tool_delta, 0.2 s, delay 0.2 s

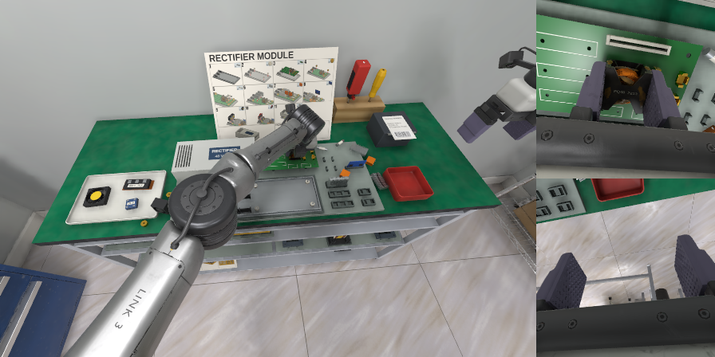R 463 305 317, 0 100 0, 100 0 9, 94. L 89 526 460, -3 94 34, 100 0 7, 40. Camera 587, 0 84 55, 100 0 0

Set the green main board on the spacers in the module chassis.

R501500500 L509495434500500500460
